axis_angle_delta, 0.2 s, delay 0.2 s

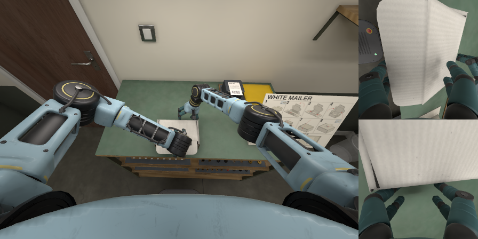R 547 -41 905, -7 27 -96, 1 96 27, 60, tips 18 -38 131, 19 38 131, -19 38 131, -19 -38 131. L 369 -1 958, 39 -1 -92, 92 -1 39, 111, tips 18 63 131, 19 -64 131, -19 -64 131, -19 63 131. Base. Head 0 58. Camera 124 0 1573, 53 0 -85, 0 -100 0

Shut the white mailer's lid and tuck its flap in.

right position: 0.0 0.0 0.0; gripper: 6.0; thumb: 0.1 0.0 0.0; index: 0.0 0.0 0.0; middle: 0.0 0.0 0.0; ring: 0.0 0.0 0.0
left position: 2.0 0.0 0.6; rotation: -0.17 -0.98 0.09 0.2; gripper: 11.0; index: 0.0 0.1 0.1; middle: 0.0 0.1 0.0; ring: 0.0 0.0 0.0
base: 0.0 0.0 0.0
head: 0.1 0.0
